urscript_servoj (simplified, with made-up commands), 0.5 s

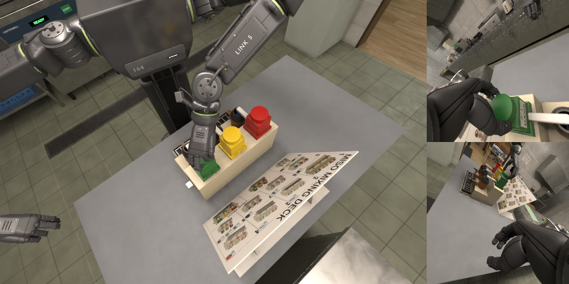R joints 81 83 -89 82 127 -72 -79, 448 -449 201, 0 0 -100, 34 94 0, 22, tips 13 22 104, 20 57 105, 6 56 105, -9 34 55, -18 33 50. L joints 123 26 -127 121 65 -37 71, 459 9 245, 0 1 -100, -77 63 1, 46, tips 12 -11 105, 20 -70 105, 5 -69 105, -8 -34 51, -17 -33 47. Torso joints 749. Base. Camera 705 -5 750, -47 10 -88, 39 91 -10
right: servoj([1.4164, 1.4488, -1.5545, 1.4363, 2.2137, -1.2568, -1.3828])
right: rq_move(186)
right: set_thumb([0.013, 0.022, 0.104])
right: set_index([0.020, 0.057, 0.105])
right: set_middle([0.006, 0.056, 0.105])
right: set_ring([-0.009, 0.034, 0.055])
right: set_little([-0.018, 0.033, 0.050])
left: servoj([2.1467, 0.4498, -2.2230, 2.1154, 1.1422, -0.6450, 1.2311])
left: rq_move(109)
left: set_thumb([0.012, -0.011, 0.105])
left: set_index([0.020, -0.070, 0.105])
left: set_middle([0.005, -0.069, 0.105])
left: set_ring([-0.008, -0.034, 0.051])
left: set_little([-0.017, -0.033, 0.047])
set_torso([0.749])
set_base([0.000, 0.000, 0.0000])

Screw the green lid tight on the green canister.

right: servoj([1.4166, 1.4482, -1.5547, 1.4366, 2.2125, -1.2560, -1.3818])
right: set_little([-0.018, 0.033, 0.049])
left: servoj([1.8039, 0.5896, -1.8877, 1.8105, 2.0781, -0.7832, -0.6242])
left: rq_move(157)
left: set_thumb([0.014, -0.034, 0.100])
left: set_index([0.019, -0.055, 0.103])
left: set_middle([0.005, -0.056, 0.102])
left: set_ring([-0.008, -0.034, 0.049])
left: set_little([-0.017, -0.033, 0.044])
set_base([0.000, 0.000, 0.0001])
